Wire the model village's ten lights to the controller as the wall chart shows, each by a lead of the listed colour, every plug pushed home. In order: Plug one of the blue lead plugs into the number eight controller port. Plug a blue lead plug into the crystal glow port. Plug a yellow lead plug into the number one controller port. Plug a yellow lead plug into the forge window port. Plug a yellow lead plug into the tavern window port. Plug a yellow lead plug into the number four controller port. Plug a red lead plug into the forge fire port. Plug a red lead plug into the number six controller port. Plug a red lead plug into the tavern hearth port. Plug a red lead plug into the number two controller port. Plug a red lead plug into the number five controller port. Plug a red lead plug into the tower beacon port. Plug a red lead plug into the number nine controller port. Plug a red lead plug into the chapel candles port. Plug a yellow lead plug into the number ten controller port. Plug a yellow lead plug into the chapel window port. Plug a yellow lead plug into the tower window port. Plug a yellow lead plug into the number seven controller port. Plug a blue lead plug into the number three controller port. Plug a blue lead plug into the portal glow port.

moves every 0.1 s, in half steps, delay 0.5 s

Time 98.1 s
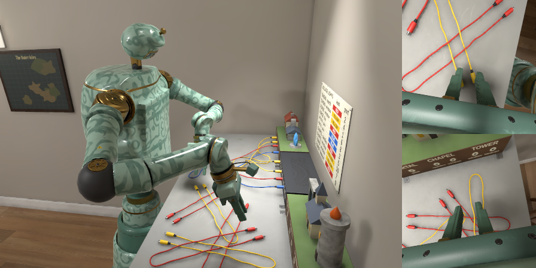C521 R523626405536593493480501402024e439572375 L492641492491592461403500523024e514598583

L456510434498530499500e465504422
L472506459498520499500e476502452
R499498502 L488502484
L501500498
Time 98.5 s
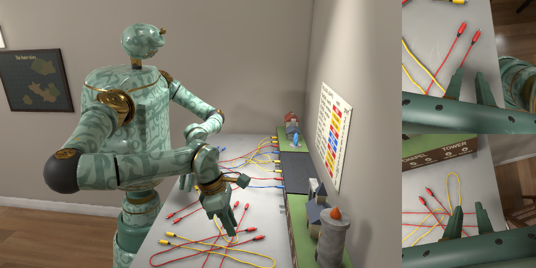C521 R514624390534594493480500402024e427565373 L477645469476591466418500557024e512601557

hold
hold
hold
L498520499
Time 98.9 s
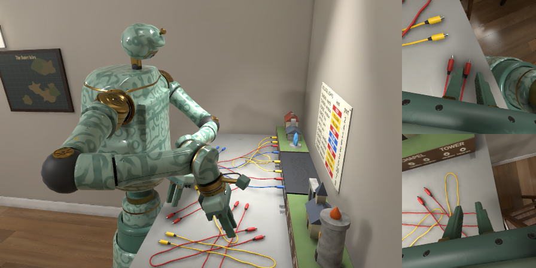C521 R514624389533594493479500402024e426565373 L466648455468591473434500575024e505602539

L497542497500498500500
L497544497
L496536499
L498528499
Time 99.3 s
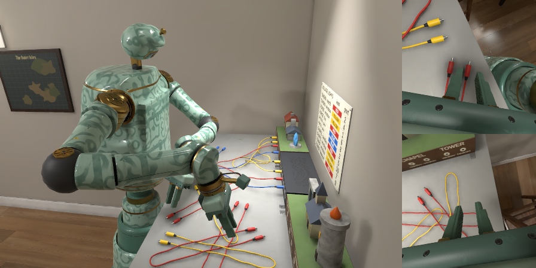C521 R514623389533594493479500402024e426565373 L466648454468591472434500575024e504603539

L500520500
L500510500
L499504502
hold
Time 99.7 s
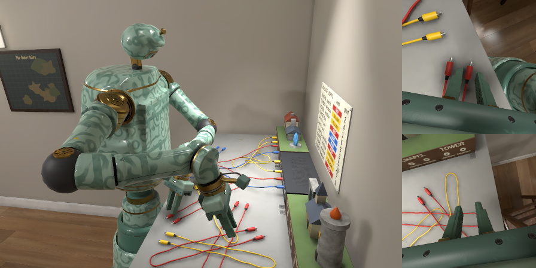C521 R514623389533594493479500402024e426565373 L466656454468591472434500575024e502606539

hold
L500500500500500500476
hold
hold
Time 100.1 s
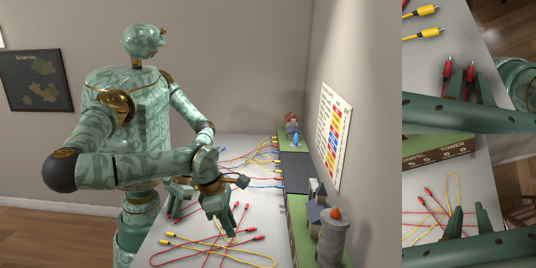C521 R514623389533594493479500402024e426565373 L466659454468591472434500575024e500608539

hold
hold
hold
L501466502
L506432510500496500500
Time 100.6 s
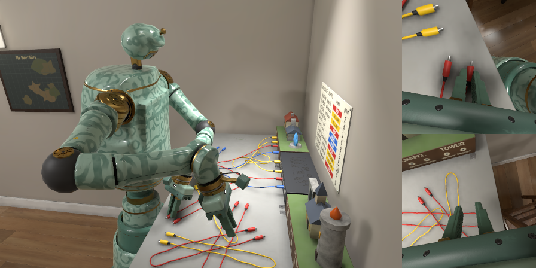C521 R514623389533594493479500402024e426565373 L466659454468591472434500575011e500608539

L529430539500484500500
L553448571500472500500
L568470591501464502500
L576488600501460502500
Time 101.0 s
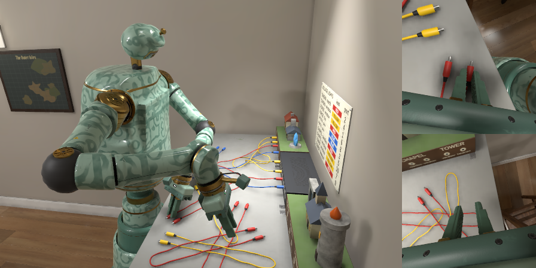C521 R514623389533594493479500402024e426565373 L466659454468591472434500575011e500608539

L578496600502460501500e515496626
L578496602502458501500e505494626
L576496602502458501500e497486624
L578496602502458501500
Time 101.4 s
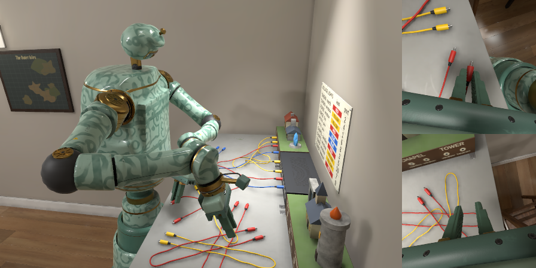C521 R514623389533594493479500402024e426565373 L472647461472591468426501567011e509602548

L578496602502458501500
L576498602500460500500
L578496602500460500500
L576496600502458501500
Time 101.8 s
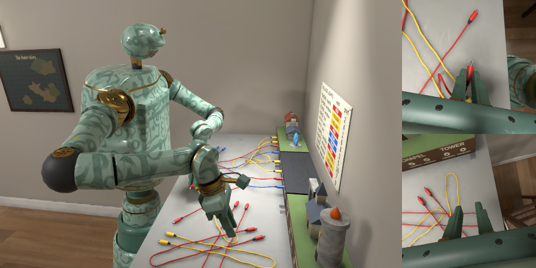C521 R514623389533594493479500402024e426565373 L488644482482590461409500542011e513601574

L576496600502458501500
L574496599501460498500
L576496602501460498500
L576496600500460500500
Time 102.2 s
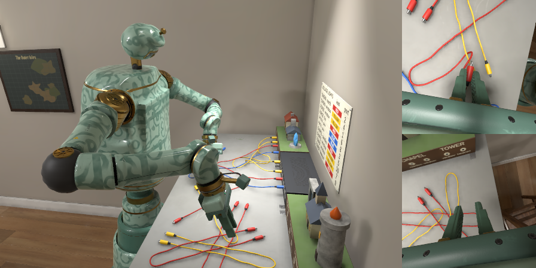C521 R514623389533594493479500402024e426565373 L505644504495590458401500512011e509596600

L576496600502458501500
L576496600502458501500
L575494597501460498500
L576496600501460498500
